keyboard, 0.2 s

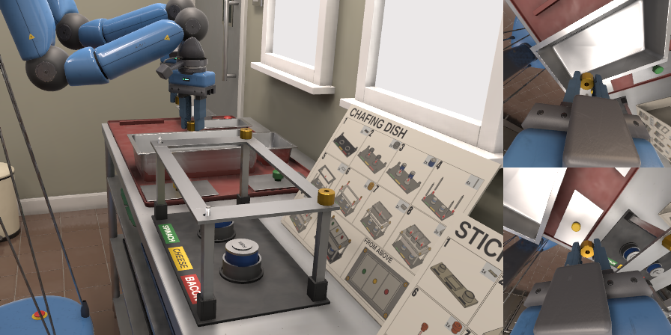R -124 305 1199, 2 100 1, 90 -1 -44, 26. L -177 284 1387, 0 100 0, 97 0 -24, 26. Base. Camera 490, 1 32 95, 100 -4 0

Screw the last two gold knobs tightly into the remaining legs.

R> d21 r9 s41 q4 l1 x12 L> d20 r18 s38 q6 x12
